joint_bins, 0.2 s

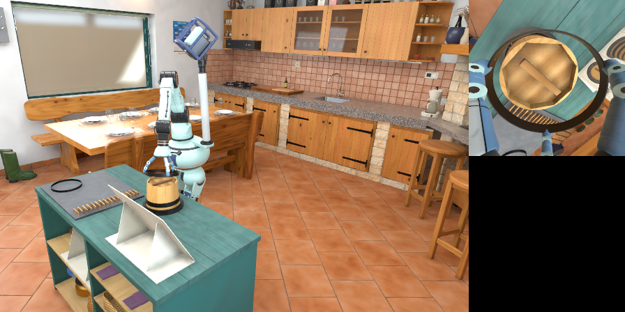R joints -44 35 97 -8 30 36, 423 413 197, 20 17 -96, 95 23 23, 142, tips 0 -94 139, 82 47 138, -82 47 138. Torso joints 311. Base. Camera 1343 1824 897, -68 -65 -34, -70 72 3

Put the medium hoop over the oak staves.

129 141 107 135 155 121 255 128 128 128 128 128 128 128 128 128 128 128 128 128
